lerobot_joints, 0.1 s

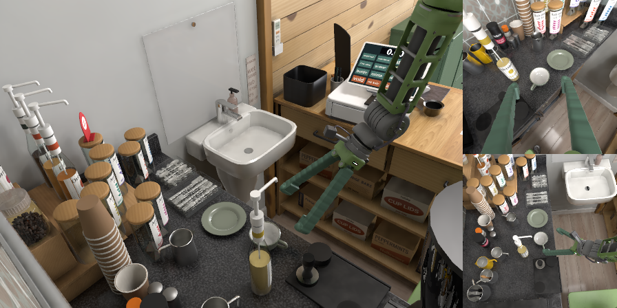R joints -29 40 127 148 31 10, 568 372 132, 40 53 -75, 79 -61 0, 124. Torso joints 180. Camera 173 934 844, 59 -53 -61, -72 -69 -9
{"j1.pos": -28.8, "j2.pos": 40.3, "j3.pos": 127.3, "j4.pos": 148.3, "j5.pos": 30.7, "j6.pos": 9.9, "grip.pos": 89, "t1.pos": 180.3}

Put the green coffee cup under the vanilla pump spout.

{"j1.pos": -29.4, "j2.pos": 43.7, "j3.pos": 125.4, "j4.pos": 150.6, "j5.pos": 32.3, "j6.pos": 8.0, "grip.pos": 89, "t1.pos": 180.4}
